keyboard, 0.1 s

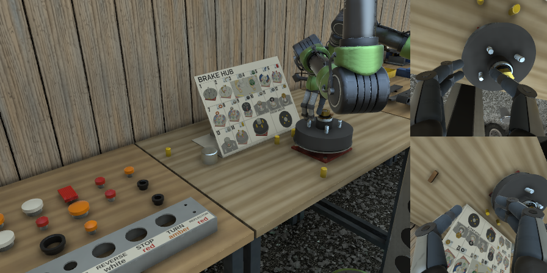R 453 414 1310, 0 100 0, -2 0 -100, 59, tips 0 -39 145, 12 38 146, -12 37 146. L 345 466 1134, 1 100 0, 69 -1 73, 45, tips 0 28 144, 12 -34 147, -12 -34 147. Base. Camera 618, -2 43 90, 100 5 0

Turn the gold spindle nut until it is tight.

R> w1 L> d8 f1 w5 z6
